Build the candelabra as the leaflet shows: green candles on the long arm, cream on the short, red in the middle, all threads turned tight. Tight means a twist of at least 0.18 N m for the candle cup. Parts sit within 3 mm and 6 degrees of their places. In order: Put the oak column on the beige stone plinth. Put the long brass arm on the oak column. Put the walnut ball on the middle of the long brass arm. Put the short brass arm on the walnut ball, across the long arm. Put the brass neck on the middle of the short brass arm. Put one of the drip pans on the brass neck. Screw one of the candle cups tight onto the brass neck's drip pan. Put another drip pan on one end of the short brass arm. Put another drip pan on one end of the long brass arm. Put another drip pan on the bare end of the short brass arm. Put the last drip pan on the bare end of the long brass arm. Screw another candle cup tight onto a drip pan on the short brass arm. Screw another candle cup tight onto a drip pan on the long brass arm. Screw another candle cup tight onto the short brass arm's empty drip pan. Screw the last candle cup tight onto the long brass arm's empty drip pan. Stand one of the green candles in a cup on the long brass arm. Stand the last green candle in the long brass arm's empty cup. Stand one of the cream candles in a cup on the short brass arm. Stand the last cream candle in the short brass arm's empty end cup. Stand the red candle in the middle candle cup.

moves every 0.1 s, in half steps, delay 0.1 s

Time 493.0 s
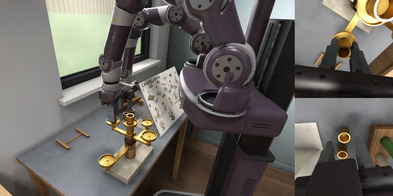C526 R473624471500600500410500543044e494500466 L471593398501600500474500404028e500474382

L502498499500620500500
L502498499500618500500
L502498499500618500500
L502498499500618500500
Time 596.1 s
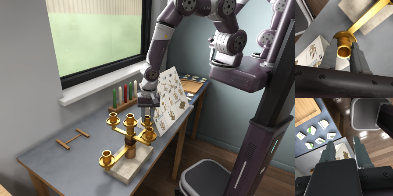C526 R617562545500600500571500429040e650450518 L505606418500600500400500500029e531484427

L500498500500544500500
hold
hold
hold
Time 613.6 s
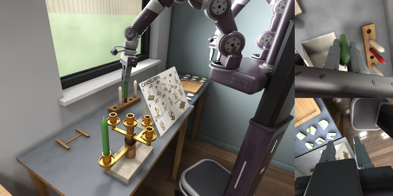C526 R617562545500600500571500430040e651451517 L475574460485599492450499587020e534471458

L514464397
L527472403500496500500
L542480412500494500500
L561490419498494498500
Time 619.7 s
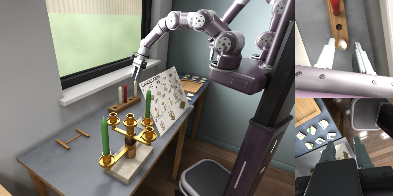C526 R617562545500600500571500430040e651451517 L483597529473594481443500582037e539501500

L500532500
L500546498
L502550498
L502552498
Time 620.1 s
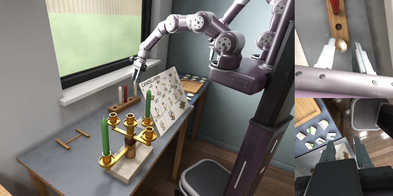C526 R617562545500600500571500430040e651451517 L483603529473594481443500582037e538506501

L502546500500502502500
L502534500
L502520500
L502508498
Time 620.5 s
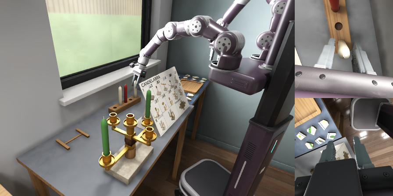C526 R617562545500600500571500430040e651451517 L483613529473594480443501582037e537514502

L502502498
hold
L500498500500500500463
hold
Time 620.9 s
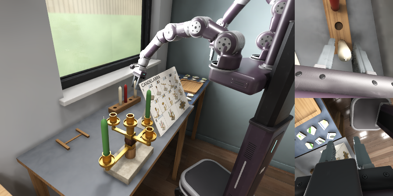C526 R617562545500600500571500430040e651451517 L483614529472594481443500582037e537516502

L502498498
hold
L502494498
L502482498
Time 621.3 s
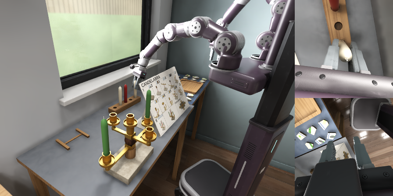C526 R617562545500600500571500430040e651451517 L483614529472594481443500582023e537516502

L502464498
L503436494
L502414486
L499414461
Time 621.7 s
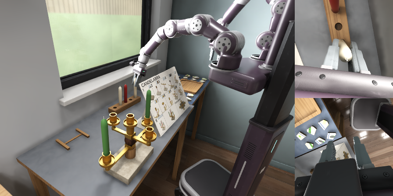C526 R617563545500600500571500430040e651451517 L483607529472594481443500582023e538509501

L495426436
L493442413
L494450399
L493454393
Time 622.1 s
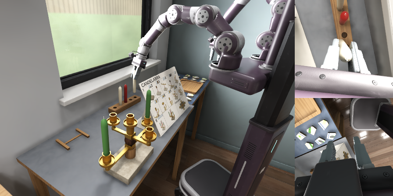C526 R617562545500600500571500430040e651451517 L482592517472594481443499582023e538492494

L493456393
L493456393
L493456393
L493454391
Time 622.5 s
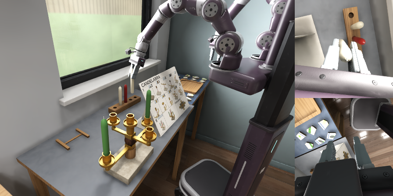C526 R617562545500600500571500430040e651451517 L480583495472594481443500582023e538480480

L493454391
L493454391
L493456393
L495456393
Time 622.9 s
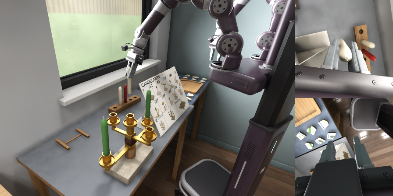C526 R617562545500600500571500430040e651451518 L478574473472594482443499582023e540470467

L495454393
L493454393
L493456391
L493460391
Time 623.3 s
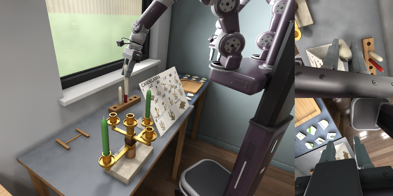C526 R617562545500600500571500430040e651451518 L476565451472594482443499582023e543464455

L493468391
L493476389
L494482387
L494488387
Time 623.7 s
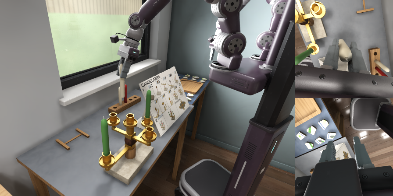C526 R617562545500600500571500430040e651451518 L474559429472594482443499582023e544461444

L494494387
L493506399
L496514418
L499510451
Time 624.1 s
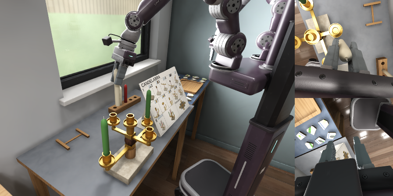C526 R617562545500600500571500430040e651451518 L472558407472594482443499582023e542463433

hold
hold
L502498502500500500500
hold
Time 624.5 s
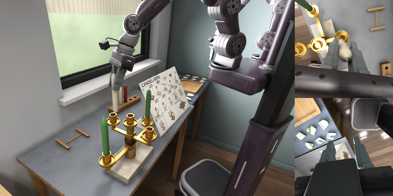C526 R617562545500600500571500430040e651451518 L471560400472594481443500582023e541465430

hold
L493504493502500502500
L486510489
L489514492502500502500
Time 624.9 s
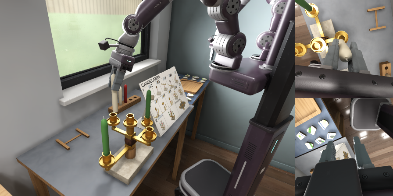C526 R617562545500600500571500430040e651451518 L471560400472594482443499582023e540466430

L496518497
L502524500
L504526501
L502522500
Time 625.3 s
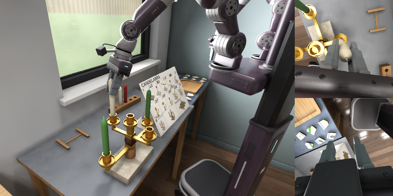C526 R617562545500600500571500430040e651451518 L469565399471594482443498582023e538469428

L502516500
hold
hold
L504500501500500500510
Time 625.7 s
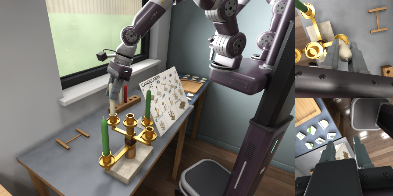C526 R617562545500600500571500430040e651451518 L469568399471594482443498582023e537470428

L504500501500500498508
L502496500
L502480500
L502458500
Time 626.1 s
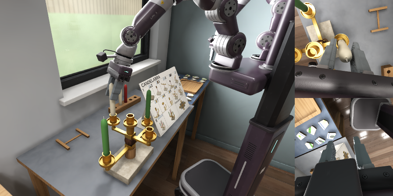C526 R617562545500600500571500430040e651451518 L469569399471594482443498582031e536471428

L502428500
L504406503502500500506
L503412515502502498500
L501434531501504496500
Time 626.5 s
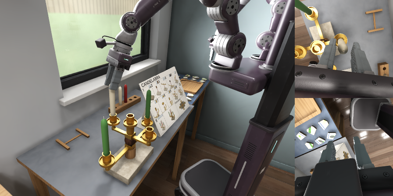C526 R617562545500600500571500430040e651451518 L469556399471594482443498582037e541464429

L496480558501504494500
L493522584503504494500
L493544598503504494500
L494544601503504496500
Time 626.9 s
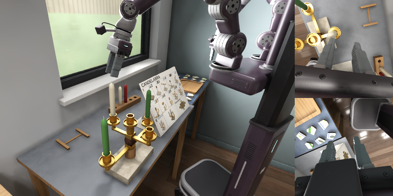C526 R617562545500600500571500430040e651451518 L468550410474595484445499584037e542462435

L497544599503504496500
L497544599503506496500
L495542599503506496500
L493544598503504496500
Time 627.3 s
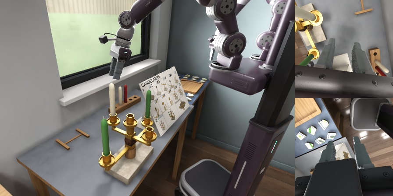C526 R617562545500600500571500430040e651451518 L467560431476596486448500585037e537465443

L493544598503504496500
L494544601505506497500
L496544601505506497500
L495542599503506496500
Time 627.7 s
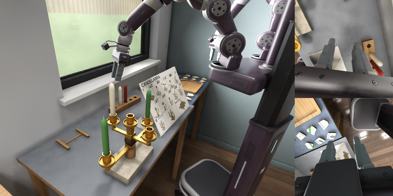C526 R617562545500600500571500430040e651451518 L465570452479597488451500587037e532471453

L495542597503504496500
L495544599504504499500
L495544599504506499500
L495542599505506497500
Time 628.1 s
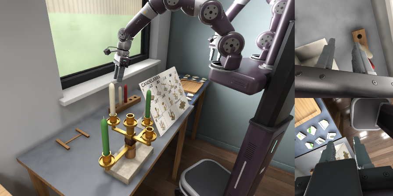C526 R617562545500600500571500430040e651451518 L464580472482598490454501589037e527480464

L495542599505504497500
L495544595503504496500
L497550573502504498500
L498552544
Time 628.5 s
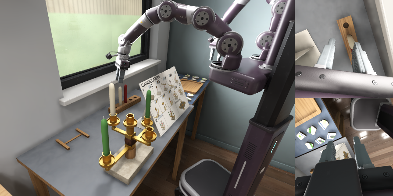C526 R617562545500600500571500430040e651451517 L462589493485598492457501590037e524493476

L498534520
L501512506
hold
L502496498
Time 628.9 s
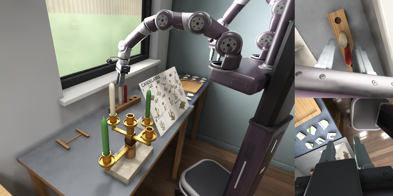C526 R617562545500600500571500430040e651451517 L462597499485599492458500591037e523501479

hold
hold
L502514498
L502530498
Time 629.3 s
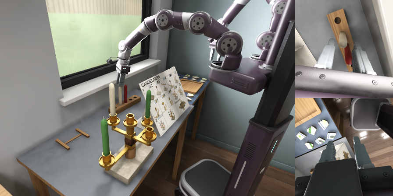C526 R617562545500600500571500430040e651451517 L462597499485599493458500591037e523501479

L502544498
L502550500
L502550500
L502544500
